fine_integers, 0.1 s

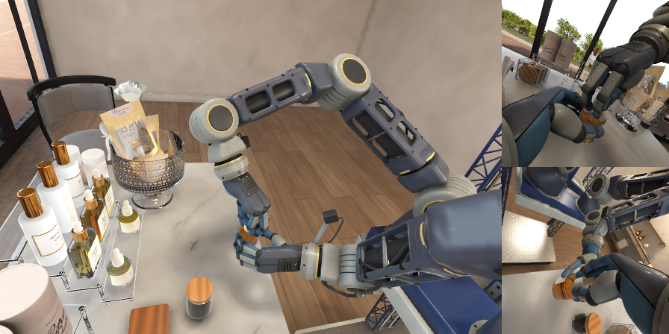R 652 -159 138, 0 0 -100, -61 79 0, 13, tips 11 26 104, 21 51 105, 5 54 105, -8 34 53. L 652 -154 112, 40 -89 -23, -91 -41 0, 34, tips 13 -14 105, 18 -60 105, 3 -61 106, -11 -58 102. Camera 790 211 539, -26 -79 -55, -97 23 13
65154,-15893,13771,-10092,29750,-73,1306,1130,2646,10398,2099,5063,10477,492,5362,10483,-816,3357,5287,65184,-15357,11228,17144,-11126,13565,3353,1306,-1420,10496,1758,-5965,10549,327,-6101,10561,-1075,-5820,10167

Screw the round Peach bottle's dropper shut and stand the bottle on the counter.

65151,-15785,13786,-3648,31202,-6,0,1608,5217,9309,1786,3854,9974,443,3971,9885,-816,3356,5091,65176,-15454,11257,17141,-11134,13570,1853,1370,-4307,9698,1698,-4537,10148,364,-5119,10259,-1049,-5532,10097
